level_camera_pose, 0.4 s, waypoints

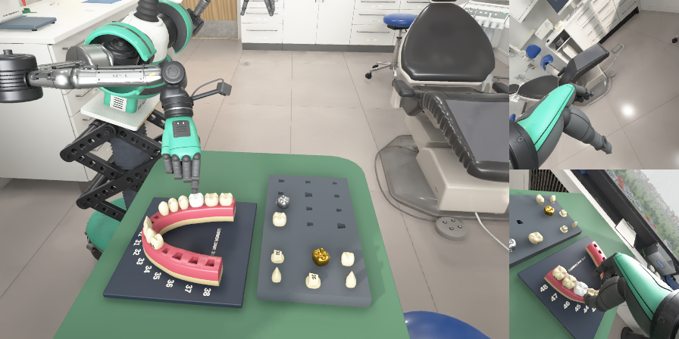R -134 464 665, -1 100 0, 21 0 -98, 22, tips 15 21 124, 15 73 125, 6 43 74, -10 40 66, -22 39 60. L 8 306 1631, 0 100 0, -99 0 11, 96, tips 15 12 123, 21 -106 124, 4 -106 125, -13 -107 122, -28 -104 102. Base. Camera 584, 0 55 84, 100 1 0
R466616416499600500521500402022t500500500i500500500m500500500r500500500l500500500 L502576658500600500401500511096t500500500i500500500m500500500r500500500l500500500 B500500500

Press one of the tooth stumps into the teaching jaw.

R466616416500600500522500402023i500499500r500500499 B480468523
